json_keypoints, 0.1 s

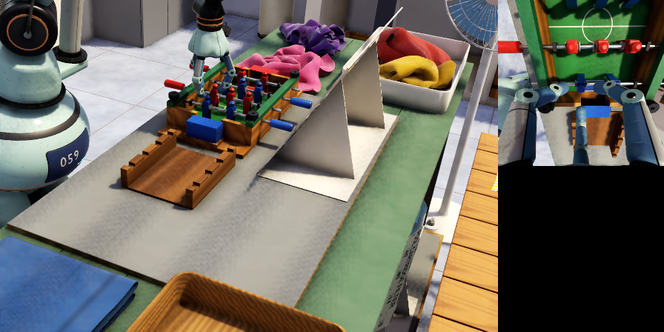R 268 244 120, 0 0 -100, 87 -49 -1, 44, tips 0 -30 146, 26 15 147, -26 15 146. Base. Camera 885 -962 726, -32 79 -52, 91 41 6
{"arm": {"points": [268.3, 243.9, 239.7, 239.9, 260.0, 119.9, 295.6, 228.6, 119.5], "thumb": [0.0, -30.0, 146.5], "index": [25.8, 15.0, 146.5], "middle": [-26.0, 15.0, 146.4]}, "base": [0.0, 0.0, 0.000]}

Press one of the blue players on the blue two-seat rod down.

{"arm": {"points": [268.4, 244.0, 279.7, 239.6, 260.2, 159.9, 295.9, 228.5, 159.5], "thumb": [0.0, -30.3, 146.5], "index": [26.5, 15.3, 146.5], "middle": [-26.7, 15.3, 146.3]}, "base": [-0.1, 0.0, 0.000]}
